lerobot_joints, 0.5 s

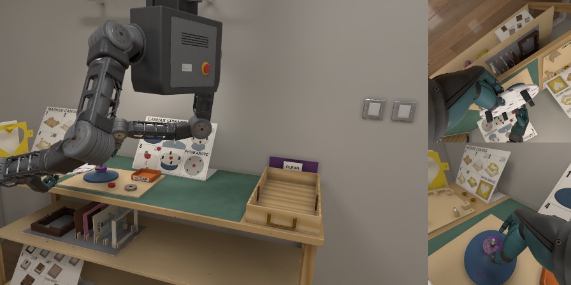R joints 2 4 -51 96 -37 -80 111, 429 13 96, 30 29 -91, 66 -75 -1, 36, tips 15 12 124, 15 83 125, 6 44 73, -10 40 65. L joints -26 27 14 93 96 -75 78, 344 295 128, 33 -93 15, -6 14 99, 0, tips 15 -39 124, 24 -53 126, 5 -54 124, -10 -42 56. Torso joints 606. Base. Camera -767 862 533, 55 -81 -23, -82 -57 5
{"right_j1.pos": 1.8, "right_j2.pos": 4.3, "right_j3.pos": -51.3, "right_j4.pos": 96.1, "right_j5.pos": -36.5, "right_j6.pos": -80.0, "right_j7.pos": 110.9, "right_grip.pos": 38, "right_thumb_x.pos": 15.3, "right_thumb_y.pos": 12.0, "right_thumb_z.pos": 124.3, "right_index_x.pos": 15.2, "right_index_y.pos": 82.7, "right_index_z.pos": 125.4, "right_middle_x.pos": 6.4, "right_middle_y.pos": 43.5, "right_middle_z.pos": 73.1, "right_ring_x.pos": -10.1, "right_ring_y.pos": 40.2, "right_ring_z.pos": 64.9, "left_j1.pos": -26.1, "left_j2.pos": 26.7, "left_j3.pos": 14.3, "left_j4.pos": 92.6, "left_j5.pos": 95.6, "left_j6.pos": -75.5, "left_j7.pos": 78.1, "left_grip.pos": 0, "left_thumb_x.pos": 14.7, "left_thumb_y.pos": -39.0, "left_thumb_z.pos": 124.3, "left_index_x.pos": 23.6, "left_index_y.pos": -53.4, "left_index_z.pos": 125.6, "left_middle_x.pos": 5.2, "left_middle_y.pos": -53.9, "left_middle_z.pos": 124.3, "left_ring_x.pos": -10.1, "left_ring_y.pos": -42.3, "left_ring_z.pos": 56.3, "t1.pos": 606.2, "forward.pos": 0.0, "left.pos": 0.0, "turn_left.pos": 0.0}

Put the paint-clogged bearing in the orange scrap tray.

{"right_j1.pos": 3.2, "right_j2.pos": 2.3, "right_j3.pos": -51.1, "right_j4.pos": 87.8, "right_j5.pos": -37.5, "right_j6.pos": -75.0, "right_j7.pos": 114.4, "right_grip.pos": 45, "right_thumb_x.pos": 15.2, "right_thumb_y.pos": 7.1, "right_thumb_z.pos": 124.3, "right_index_x.pos": 15.0, "right_index_y.pos": 87.2, "right_index_z.pos": 125.4, "right_middle_x.pos": 6.4, "right_middle_y.pos": 43.6, "right_middle_z.pos": 74.2, "right_ring_x.pos": -10.1, "right_ring_y.pos": 40.2, "right_ring_z.pos": 66.0, "left_j1.pos": -26.0, "left_j2.pos": 26.7, "left_j3.pos": 14.4, "left_j4.pos": 92.4, "left_j5.pos": 95.9, "left_j6.pos": -75.7, "left_j7.pos": 77.9, "left_grip.pos": 0, "left_thumb_x.pos": 21.4, "left_thumb_y.pos": -81.4, "left_thumb_z.pos": 97.5, "left_index_x.pos": 18.0, "left_index_y.pos": -30.4, "left_index_z.pos": 113.7, "left_middle_x.pos": 5.0, "left_middle_y.pos": -35.0, "left_middle_z.pos": 113.3, "left_ring_x.pos": -10.0, "left_ring_y.pos": -42.4, "left_ring_z.pos": 56.2, "t1.pos": 606.3, "forward.pos": 0.0, "left.pos": 0.0, "turn_left.pos": 0.0}
